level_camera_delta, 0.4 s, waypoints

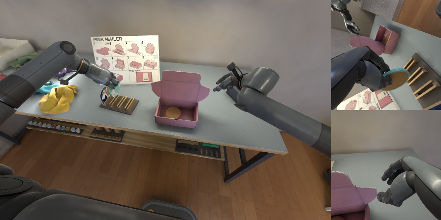R 246 404 481, -47 82 33, 57 0 82, 30, tips 17 23 124, 26 70 125, 6 70 124, -13 40 67. L -272 438 527, 12 87 47, -96 -3 29, 3, tips 17 -36 124, 24 -56 125, 6 -56 125, -13 -40 60. Base. Head 10 50. Camera 608, 0 77 64, 100 0 0

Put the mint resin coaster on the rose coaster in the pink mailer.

R501499499500500500501t500500500i500500500m500500500r500500500 L605490448493486529497t501488496i499507498m500506497r500499498 B500500500
